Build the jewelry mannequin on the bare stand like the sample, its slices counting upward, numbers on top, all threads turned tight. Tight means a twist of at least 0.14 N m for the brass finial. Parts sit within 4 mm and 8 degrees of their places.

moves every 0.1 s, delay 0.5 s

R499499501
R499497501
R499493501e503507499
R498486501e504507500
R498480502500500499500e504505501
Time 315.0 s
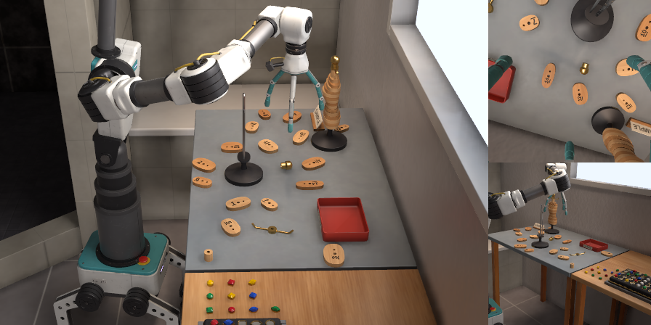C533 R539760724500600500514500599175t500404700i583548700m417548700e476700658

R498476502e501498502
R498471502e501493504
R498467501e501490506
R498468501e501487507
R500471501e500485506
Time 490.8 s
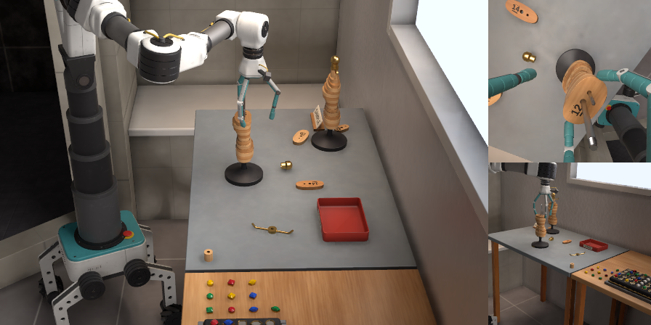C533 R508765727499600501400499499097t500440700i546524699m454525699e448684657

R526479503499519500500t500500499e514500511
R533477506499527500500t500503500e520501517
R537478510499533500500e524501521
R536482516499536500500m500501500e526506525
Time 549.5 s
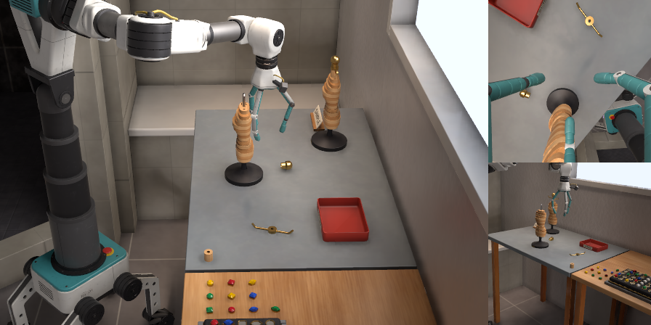C533 R516756688500600501400500495081t500453700i540523699m460524700e444659634

R465533450e479496493
R467535450e483500494
R468537451e488504495
R469538452e493506496
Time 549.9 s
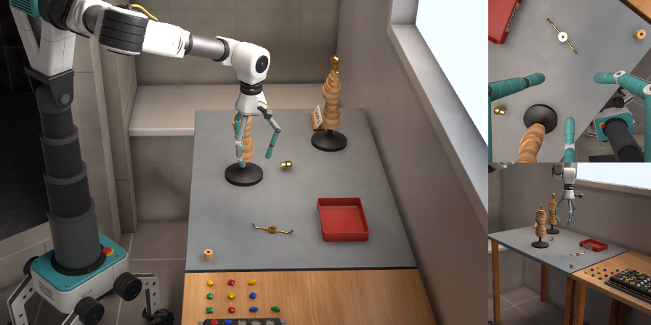C533 R505766668500600501400500495081t500453700i540523699m460524700e431652628

R470540454e497509496
R472540456e500513496
R476539462
R481536469
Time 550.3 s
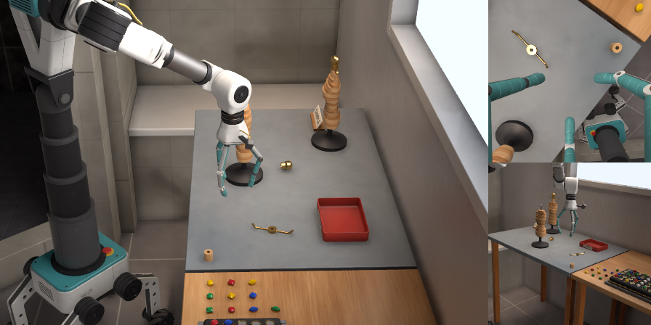C533 R492779648500600501400500495081t500453700i540523699m460524700e421649625

R487528480
R493519490
R496510497
hold
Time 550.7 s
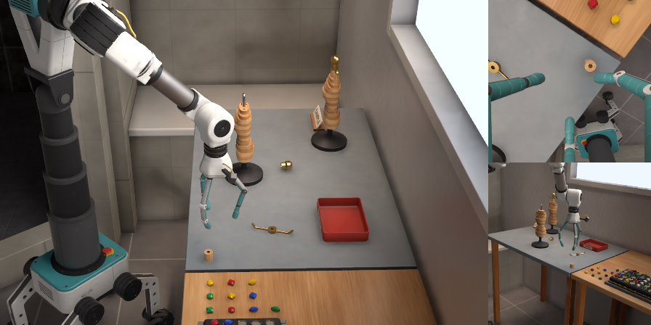C533 R481794631500600501400500495081t500453700i540523699m460524700e419652624

hold
hold
hold
hold
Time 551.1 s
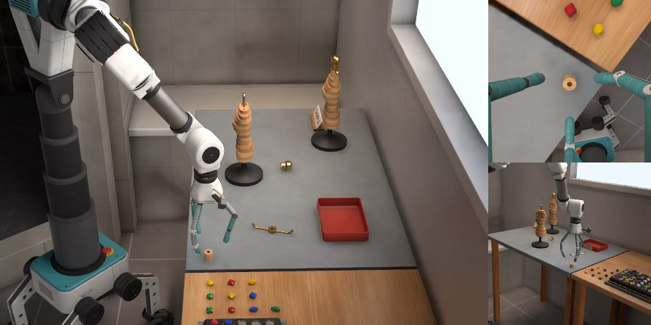C533 R477803624500600501400500495081t500453700i540523699m460524700e421655624

R500499502
R501499503
hold
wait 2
Rt500503500i497499500m502498500
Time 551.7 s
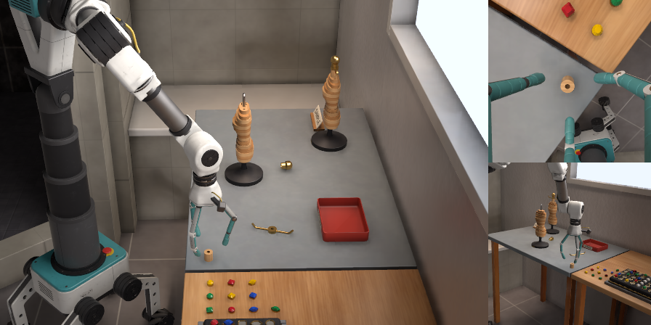C533 R477804624500600500400500495081t500453700i540523699m460524700e422656624

Rt500508500i493496500m507496500
Rt500512500i490494500m510494500
Rt500512500i490494500m510494500
Rt500512500i490494500m510494500
Rt500505499i494497499m506497499
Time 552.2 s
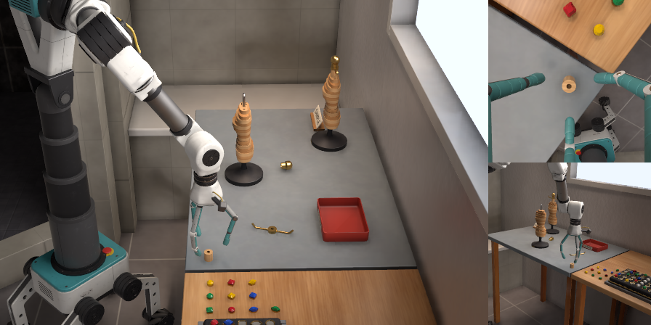C533 R477805624500600500400500495081t500453700i540523699m460524700e422656624

Rt500516495i480489494m520488494
Rt500502500i498499500m503498500
Rt500509499i490494498m510494498
Rt500494502i508504503m492505503
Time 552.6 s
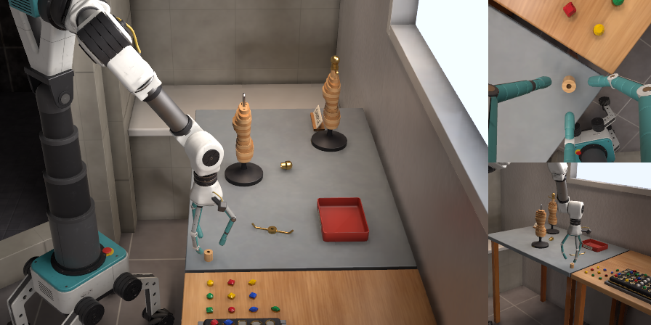C533 R477805624500600500400500495054t500467700i529517700m471517700e422656624

Rt500496501
R499503502i507504502m493504502
R500509502
R500518502
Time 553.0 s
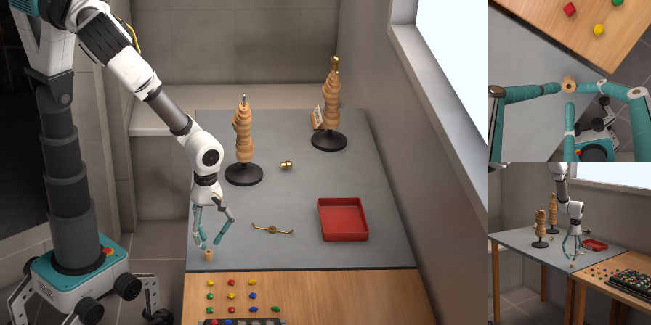C533 R477805624500600500400500495024t500479697i515509696m485509696e422656624

R501524502e518519503
R500523502e518521503
R500517502e514515503
R499509501e509510502
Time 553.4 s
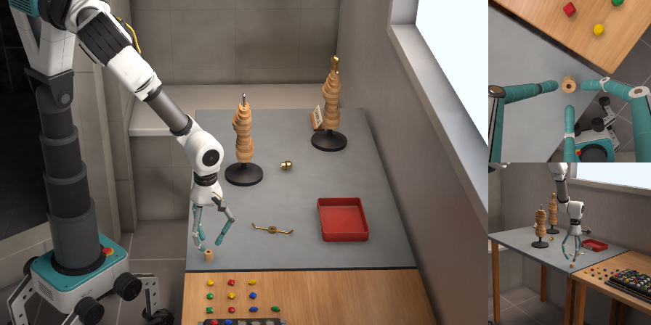C533 R477805624500600500400500495039t500474699i522513699m478513699e422656624

hold
R499500502
hold
hold
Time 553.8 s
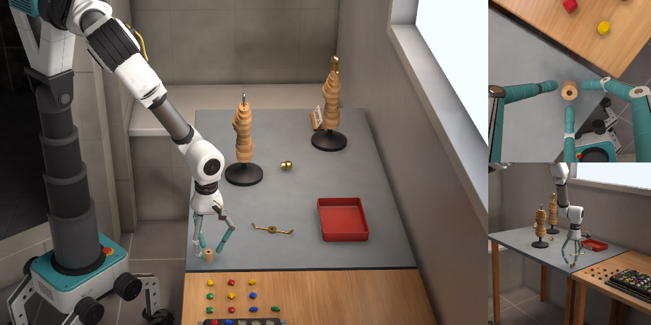C533 R478812624500600501400500495039t500474699i523513699m477513699e427661625

Rt500505500i496498500m504498500
hold
Rt500505500i496498500m504498500
Rt500505500i496498500m504498500
Rt500505500i496498500m504498500
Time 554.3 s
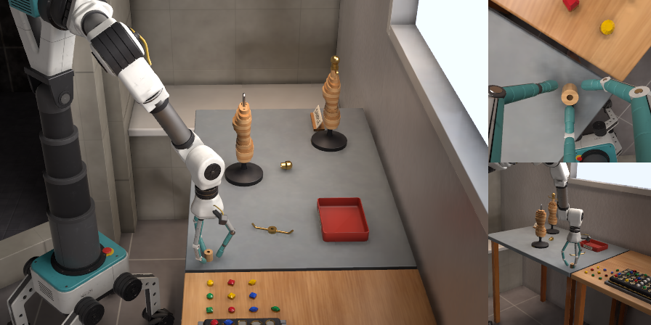C533 R478815624500600500400500495039t500474699i523513699m477513699e428663625

Rt500505500i496498500m504498500
Rt500505500i496498500m504498500
Rt500501500i500499500m504497500
Rt500503499i496497499m504497499
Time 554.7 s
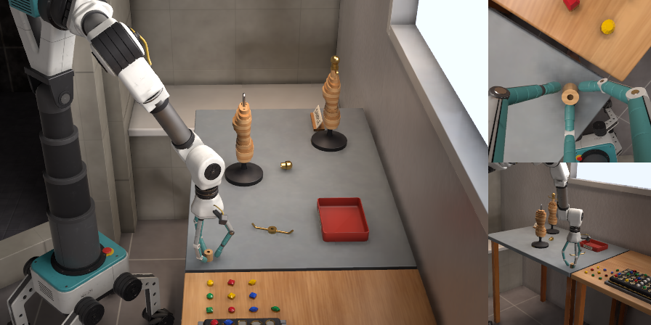C533 R478815624500600500400500495027t500481699i518510699m482510699e428663625

Rt500507497i490494496m509494496
Rt500508497i489494496
hold
hold
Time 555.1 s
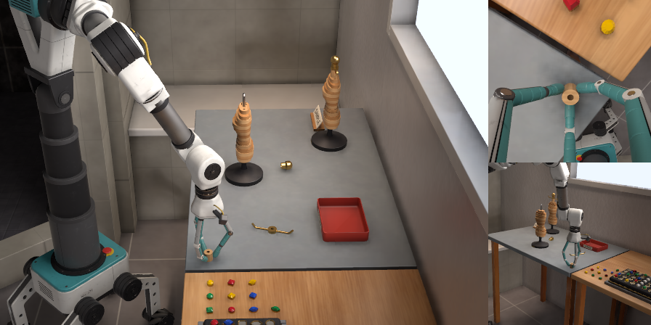C533 R478815624500600500400500495020t500485700i515509700m485509700e428663625

hold
R500494503m509495497
R500487506
R502476513t500507498i489494496
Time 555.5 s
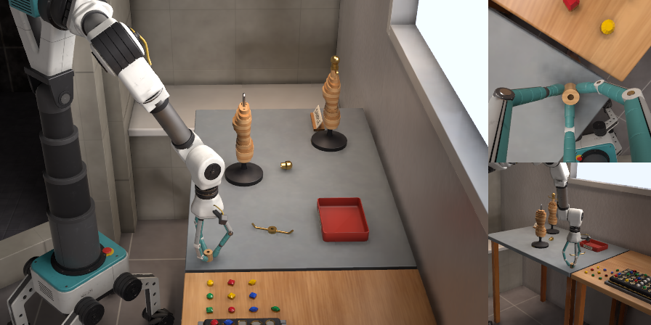C533 R478815624500600500400500495018t500486699i515508699m486508699e428663625

R505467522m510495497
R508458532i488494496e488484499
R511453541m510495496e489484500
R513450546t500508497i488493495m511495496e490486500
R513450549e495487502
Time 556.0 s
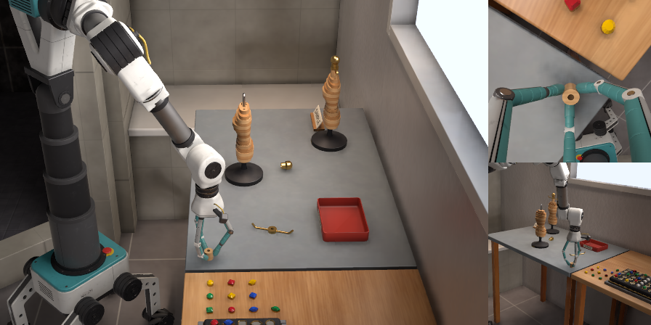C533 R478813625500600500400500495018t500486699i515508699m486508699e428662625

R512451551500501501500i487493495e498490502
R512452552t500509498i486492495m512493496e502493503
R511452553500500501500e505496503
R511453553m513493495e508498503
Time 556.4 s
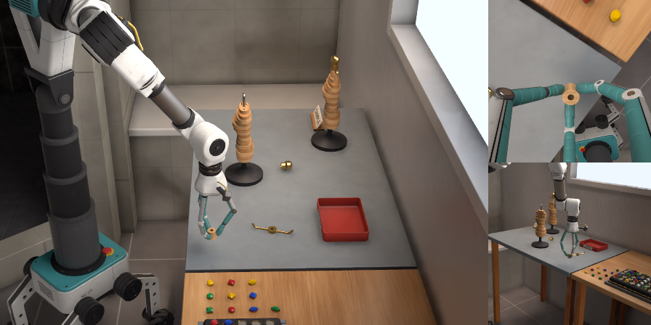C533 R481800634500600500400500495018t500486699i514509699m486508699e423655625

R510455554t500509497m513494495e512501504
R510456555500500501500e516504504
R510458556e521507506
R511459558e526511507
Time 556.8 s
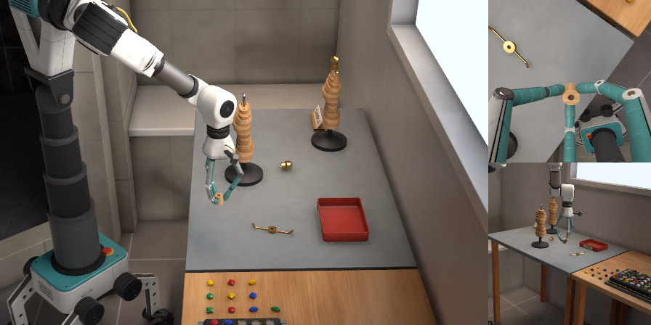C533 R486783652500600500400500496018t500486698i514509699m487508699e420650625

R511461558
R511462559
R512463560500500501500
R512465561
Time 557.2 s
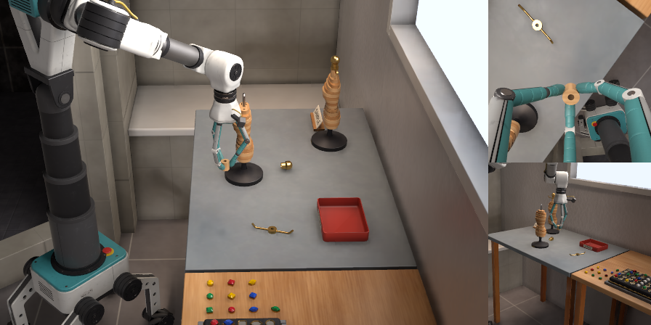C533 R490765673499600499400499496018t500486699i515508699m487508699e424649627

R513468562
R513471561
R512477557
R510484550
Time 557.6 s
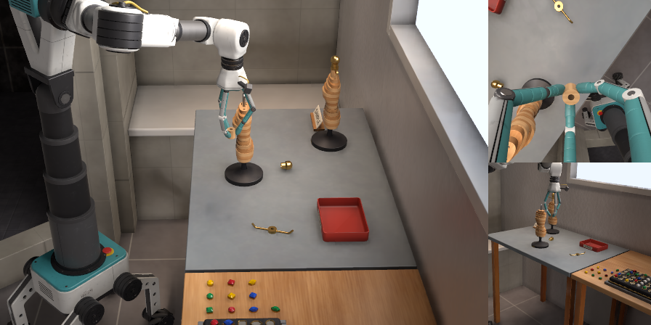C533 R494754690499600499400499496018t500486699i515508699m487508699e432652629

R507492537
R504497525
R501499512
R499500505501500500500
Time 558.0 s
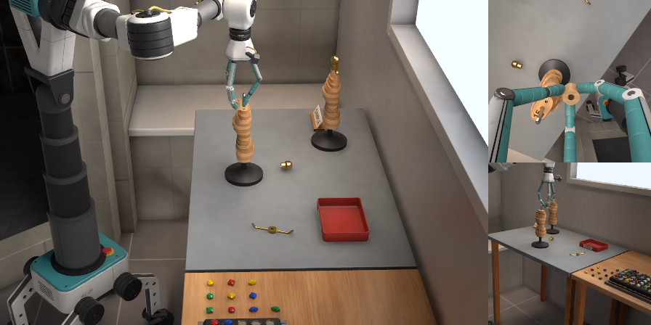C533 R499742712498600499400498496018t500486699i515508699m487508699e448660637

hold
R498499500
hold
hold
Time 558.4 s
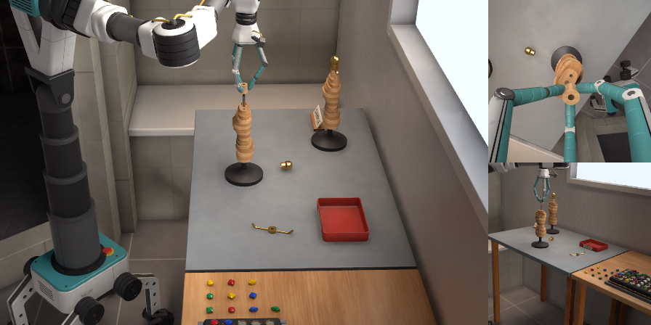C533 R502739726497600499400497496018t500486699i515508699m487508699e461669645

hold
R498498499
R497498498i485493494
hold
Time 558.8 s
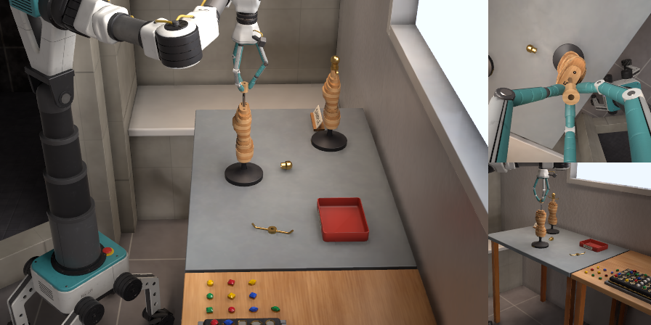C533 R503739727497600500400497496018t500486699i515508699m487508699e461669646

hold
hold
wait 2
R499501500
R499502500501500500500
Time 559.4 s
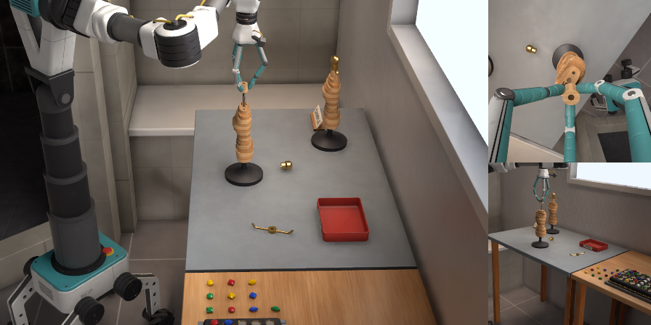C533 R502739727497600500400497496018t500487699i514509699m487508699e461669646

R499504500
R498504500
R498504500
R498504501
R498505501
R498505500
R498504500
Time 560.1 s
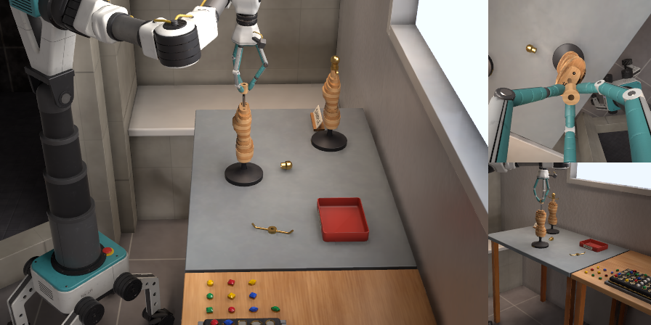C533 R503740727497600501400497496018t500487699i514509699m487508699e461668645

R498503500
R498502500
R498498500
hold
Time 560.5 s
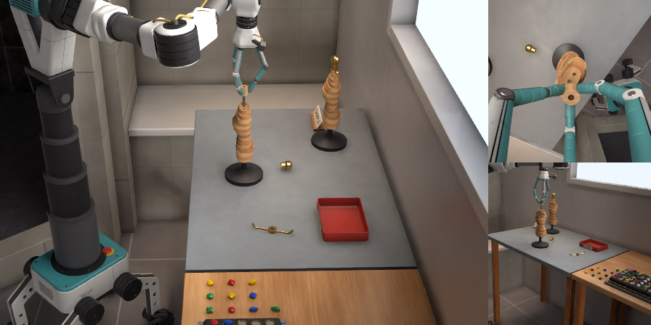C533 R502742727497600501400497496018t500487699i514509699m487508699e461668645

hold
R498498500
hold
Rt501508498i485491495m512495496
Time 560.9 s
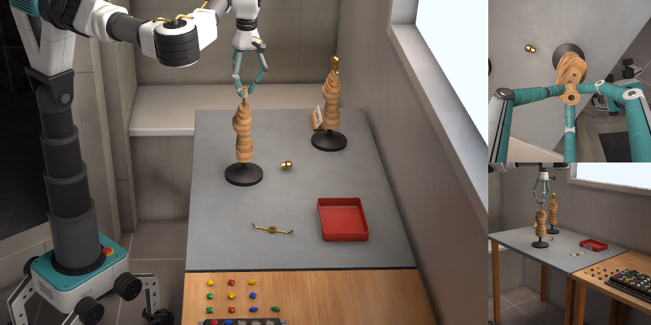C533 R502743727497600501400497496018t500487699i514509699m487508699e460668645

hold
R499496500
R499495501500499500500
R499497501
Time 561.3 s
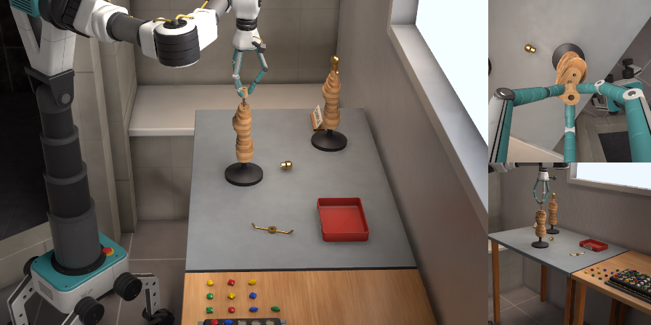C533 R502743727497600501400497496018t500487699i514509699m487508699e460668645

R499500501
R499503500
R498503500
R498502500
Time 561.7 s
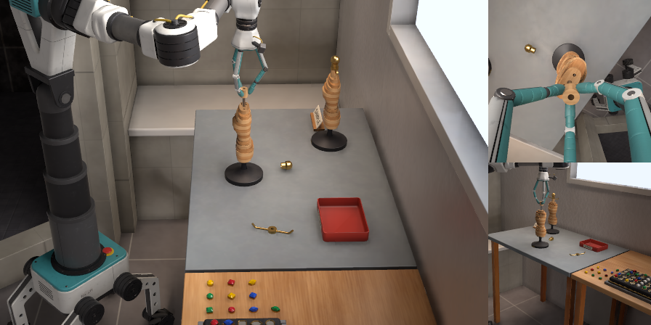C533 R502743727497600501400497496018t500486699i515508699m487508699e460668645

hold
hold
hold
R498504500
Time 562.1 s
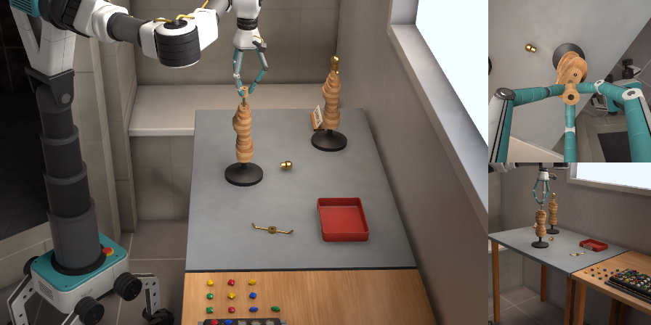C533 R503743727497600501400497495018t500486699i515508699m487509699e461669646

R498509500
R498514500t501508497i485493494
R498516500
R498514500
R498511500
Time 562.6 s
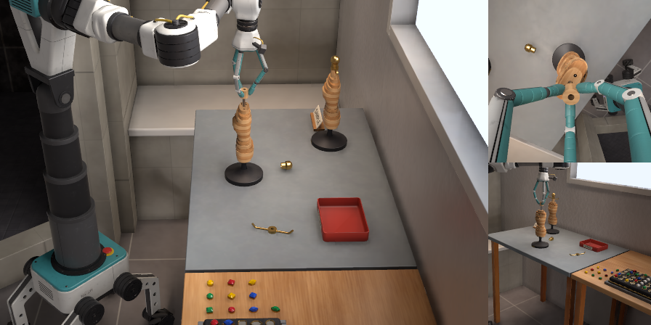C533 R503744727497600501400497495018t500486699i515508699m487509699e461669646

R498506500
hold
hold
hold
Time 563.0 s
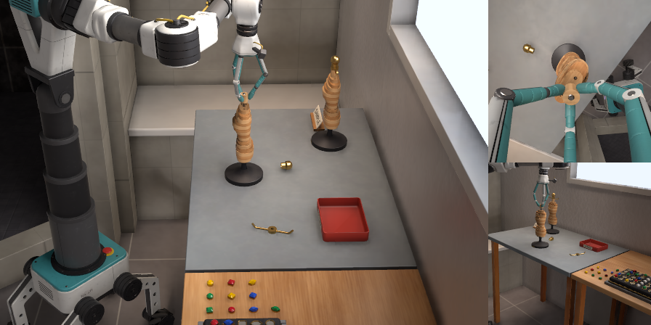C533 R503748727497600501400497495018t500487699i514509699m487509699e461669646

Rt501506498i489494496m509496497
Rt500502499i496498499m503499499
Rt500499500i501500500m499500500
Rt500499500i501501500m499501500
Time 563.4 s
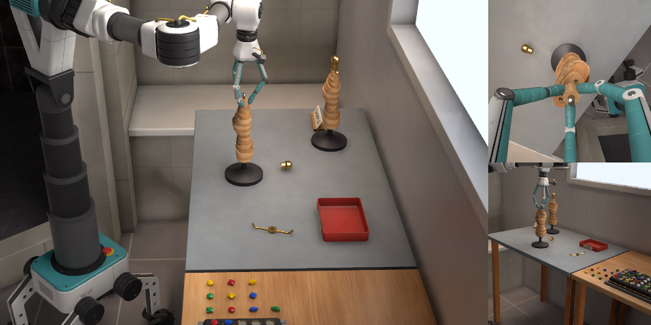C533 R502752727497600501400497495018t500487699i514509699m487509699e461669646

Rt500498500i501501500m499501500
Rt500498500i502501500m498501500
Rt500493500i504502500m495502500
Rt500490500i507504500m492504500
Ri505503500
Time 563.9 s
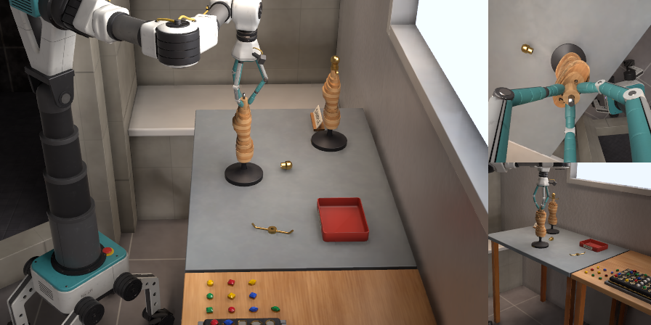C533 R502751727497600501400497495021t500485699i516510699m486509699e461669646

Rt500495501
R499498500i501500500
R498493500
R498486499
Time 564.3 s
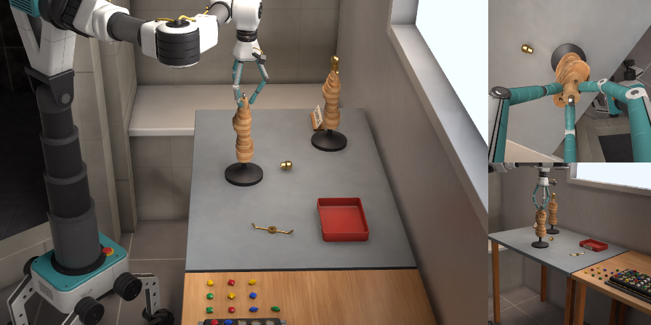C533 R502751727497600501400497495030t500480699i519512699m482511699e461669646

R497474495
R496466489
R495467479
R494474469
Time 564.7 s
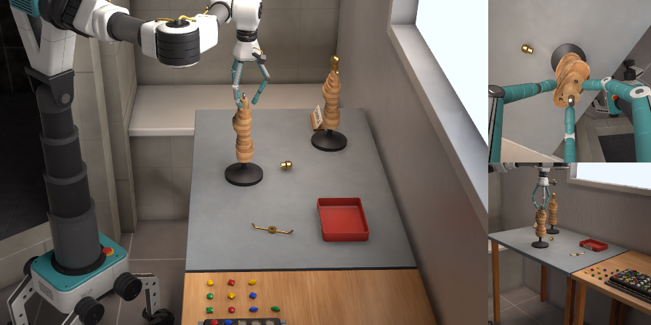C533 R503751727497600501400497495041t500473700i523514699m477514699e461669646

R495489456
R497502446e461477475
R503516440
R508526439
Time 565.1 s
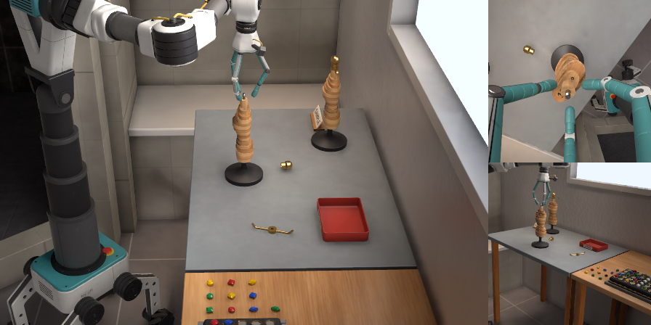C533 R502743725497600501400497495042t500473700i523514699m477514699e459667644

R514535440500498500500
R517540444500496499500
R519545448499495498500
R520548452499494498500
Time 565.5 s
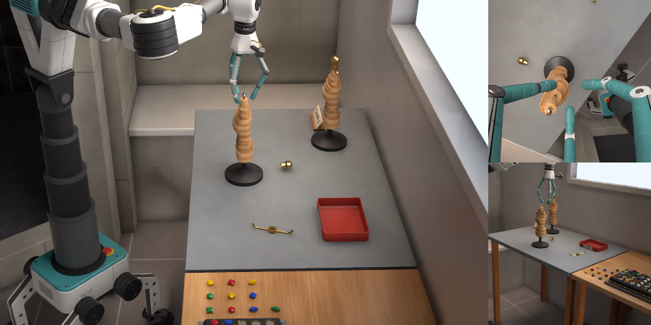C533 R501741706497600501400497495042t500473700i523514699m477514699e445658635

R520552455499493498500
R520554457499493498500
R519556459499492498500
R518556461499492498500e520521508
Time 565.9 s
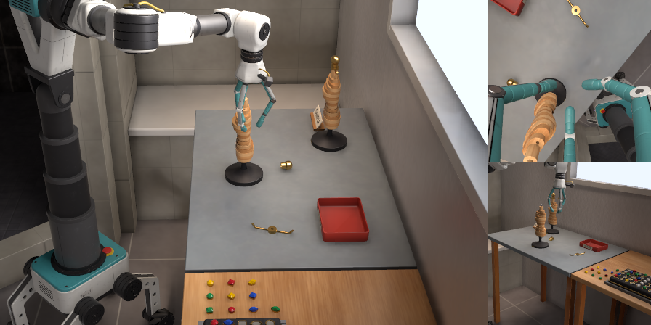C533 R506753688497600502400497492042t500473700i523514699m477514699e439654632

R517558464499493498500
R516558467500493498500
R513555472500494498500
R510549479499495499500
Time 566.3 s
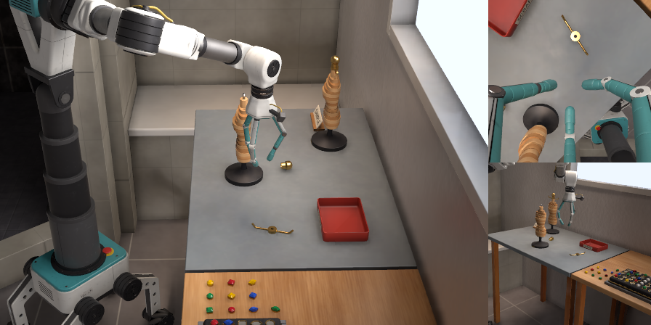C533 R514771672498600501401498484042t500473700i523514699m477514699e441655633

R505537487499497499500
R502525494
R499512498
hold
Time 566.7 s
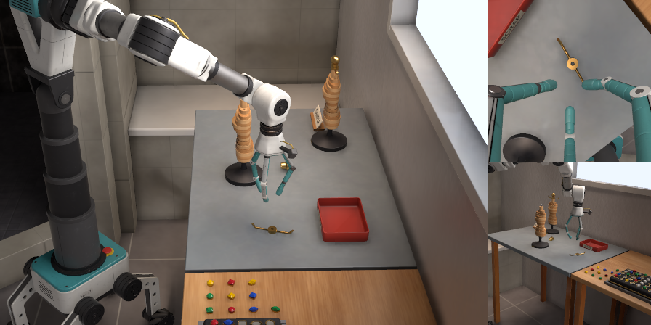C533 R520792659499600501403499475042t500473700i523514699m477514699e448662636

hold
hold
hold
hold
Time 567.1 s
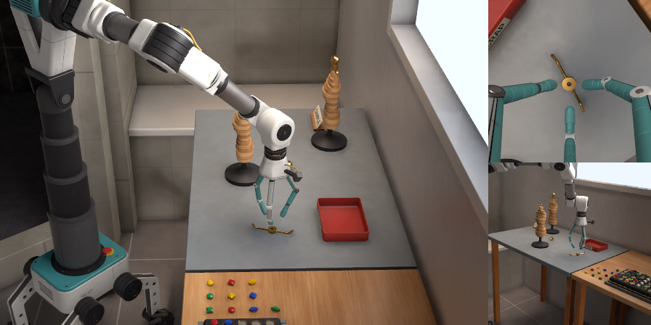C533 R523806654500600500404500471042t500473700i523514699m477514699e455669640

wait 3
R499499501
hold
hold
R498498501
R498498501
R498501501
R498506501500501500500
R498513501500502500500
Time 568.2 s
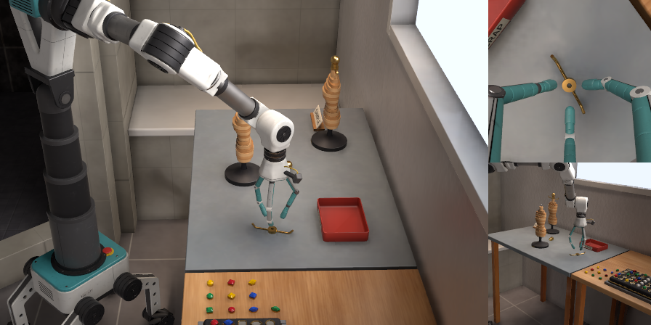C533 R523806654500600500404500471042t500473700i523514699m477514699e455669641

R498521502500504500500
R499523502
R499520502
R499513500
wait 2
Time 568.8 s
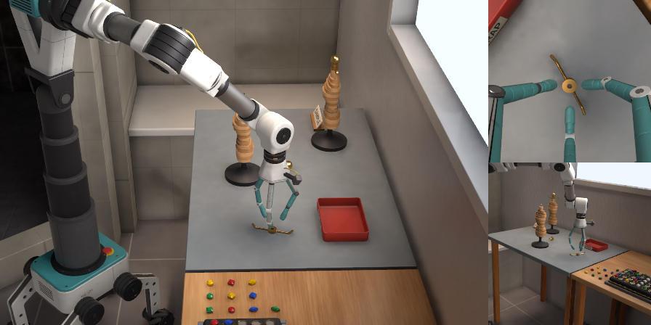C533 R522808655500600500404500472042t500473700i523514699m477514699e456670641

hold
R498498501t500503500i498499500m502499500
Rt500506500i496498500m503497500
Rm503497500
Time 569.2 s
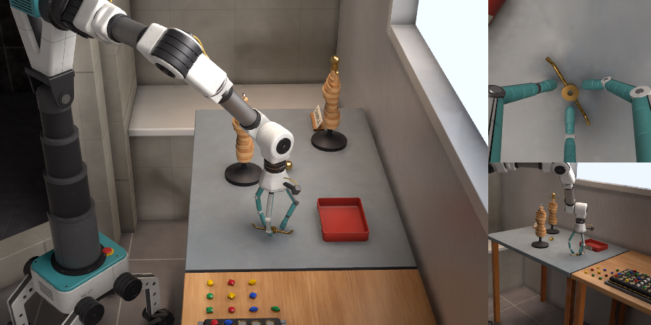C533 R523816655500600500403500475042t500473700i523514699m477514699e460674644

Rt500506500i496498500m503498500
Rt500506500i496497500m504498500
Rt500506500i496497500
Rt500506500i496498500m504498500
Rt500506500i496498500m504498500
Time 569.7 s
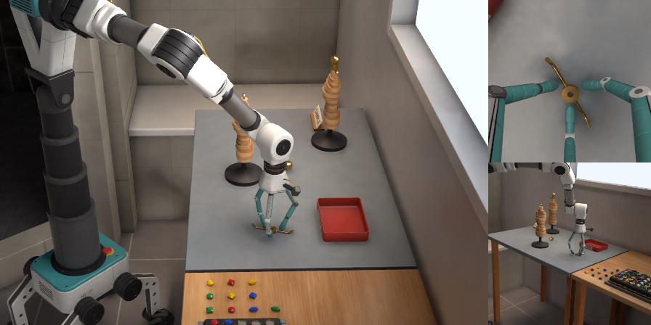C533 R523817655500600500403500475037t500476700i522513699m478513699e460674644

Rt500502500i499499500m501500500
Rt500505498i493496498m506496498
Rt500509496i488493495m512493495
Rt500511495i485492494m515491494
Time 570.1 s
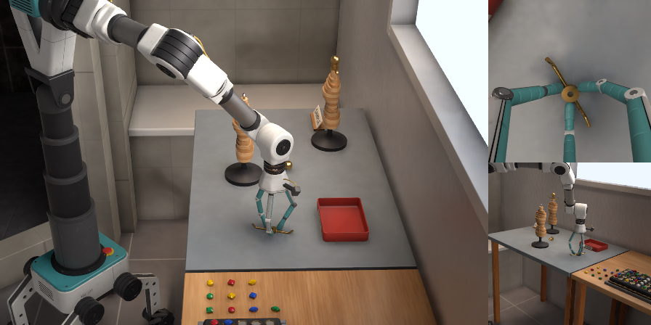C533 R523817655500600500403500475024t500484700i517509700m483510699e460674644

Rt500510496
hold
Rt500509497i487493495m513492495
hold
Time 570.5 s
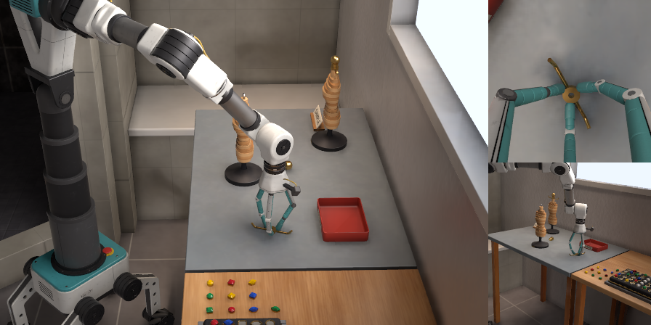C533 R523817655500600500403500475021t500486700i516509700m483510700e460674644

hold
R498492501m514491495
R498484502500502500500
R497469505500506500500
R496456510500511500500
